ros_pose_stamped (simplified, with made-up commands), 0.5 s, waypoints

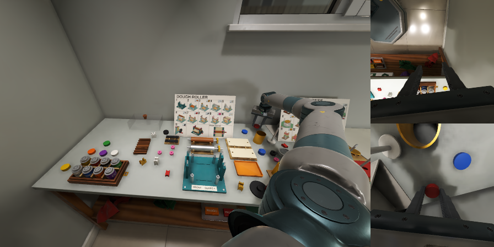R 415 -943 42, 9 -25 -96, 94 34 0, 40. L 435 405 270, 23 -13 -97, 50 87 1, 58. Base. Head -36 36. Camera 124 -53 611, 65 -47 -59, -59 -81 0
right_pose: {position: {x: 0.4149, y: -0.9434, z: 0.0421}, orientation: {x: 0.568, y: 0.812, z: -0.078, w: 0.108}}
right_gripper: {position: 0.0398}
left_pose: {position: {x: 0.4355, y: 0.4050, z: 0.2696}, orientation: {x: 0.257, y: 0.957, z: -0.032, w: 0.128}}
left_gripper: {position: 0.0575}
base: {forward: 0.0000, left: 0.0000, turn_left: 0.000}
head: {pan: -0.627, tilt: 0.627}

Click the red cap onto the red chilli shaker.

right_pose: {position: {x: 0.4252, y: -0.8389, z: 0.1102}, orientation: {x: 0.500, y: 0.856, z: -0.067, w: 0.110}}
right_gripper: {position: 0.0300}
left_pose: {position: {x: 0.4353, y: 0.4054, z: 0.2696}, orientation: {x: 0.257, y: 0.957, z: -0.033, w: 0.128}}
head: {pan: -0.624, tilt: 0.627}
